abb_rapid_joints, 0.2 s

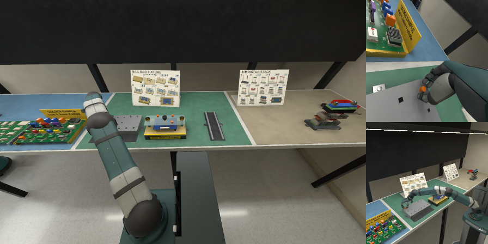R joints 55 58 47 38 0, 515 -626 56, 0 0 -100, 57 -82 0, 24, tips 15 28 125, 22 66 126, 4 66 125. Torso joints 609. Base. Head -92 43. Camera -62 90 648, -2 -73 -68, -100 3 0
MoveAbsJ [55.1,58.3,46.9,37.8,0.0], vmax, fine, tool0;
g_MoveTo 23.8;
Set_thumb [14.8,27.6,124.7];
Set_index [21.6,66.5,125.9];
Set_middle [3.8,66.3,124.9];
Set_torso [608.8];
Set_base [0.0,0.0,0.0];
Set_head [-91.6,43.1];

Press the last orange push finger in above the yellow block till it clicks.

MoveAbsJ [54.9,58.0,47.2,37.7,0.2], vmax, fine, tool0;
g_MoveTo 24.2;
Set_thumb [14.8,27.7,124.7];
Set_index [21.5,65.9,125.8];
Set_middle [3.8,66.4,124.9];
Set_base [-0.1,0.0,0.0];
